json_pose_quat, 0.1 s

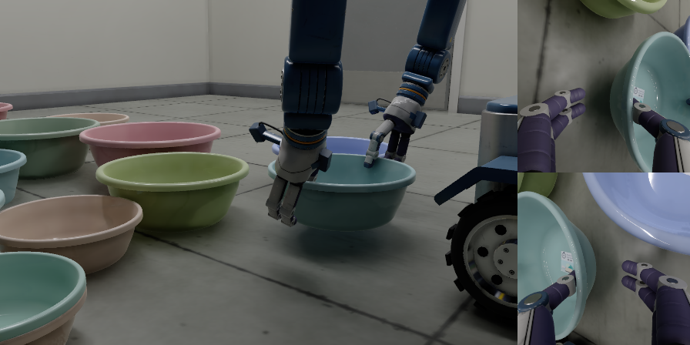R 529 -44 106, 19 46 -87, 3 -89 -46, 53, tips 0 -38 146, 12 33 146, -12 33 146. L 518 251 104, 40 -45 -80, 3 -87 50, 53, tips 0 38 146, 12 -33 146, -12 -33 147. Camera 70 878 330, 63 -75 -23, -77 -64 0
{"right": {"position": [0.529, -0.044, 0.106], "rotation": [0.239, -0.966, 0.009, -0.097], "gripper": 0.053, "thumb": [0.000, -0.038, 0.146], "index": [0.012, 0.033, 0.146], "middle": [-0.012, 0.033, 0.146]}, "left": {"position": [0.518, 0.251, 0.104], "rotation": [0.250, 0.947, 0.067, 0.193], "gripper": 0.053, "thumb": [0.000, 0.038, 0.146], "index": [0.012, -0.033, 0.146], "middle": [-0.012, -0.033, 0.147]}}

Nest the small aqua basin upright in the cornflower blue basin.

{"right": {"position": [0.534, -0.053, 0.151], "rotation": [0.240, -0.966, 0.010, -0.096], "gripper": 0.037, "thumb": [0.000, -0.025, 0.143]}, "left": {"position": [0.523, 0.246, 0.150], "rotation": [0.252, 0.946, 0.068, 0.193], "gripper": 0.038, "thumb": [0.000, 0.026, 0.144], "middle": [-0.012, -0.033, 0.146]}}
